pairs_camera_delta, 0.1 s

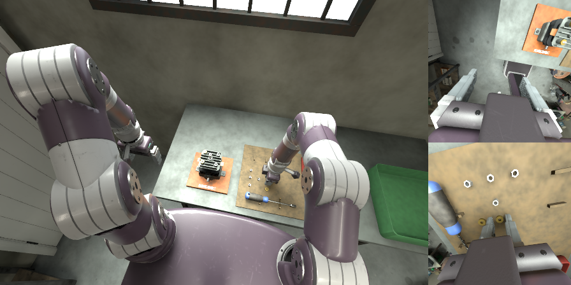R 258 178 950, 0 55 84, 20 -82 54, 26. L -251 60 724, 0 56 83, 98 17 -11, 94. Base. Camera 1722, 0 -55 -84

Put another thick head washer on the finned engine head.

R: position x=+0 y=+5 z=+6 rotation rx=+0.4 ry=+0.0 rz=+0.0 | L: position x=+0 y=+0 z=+0 | base forward=+0 left=+0 turn_left=+0.0
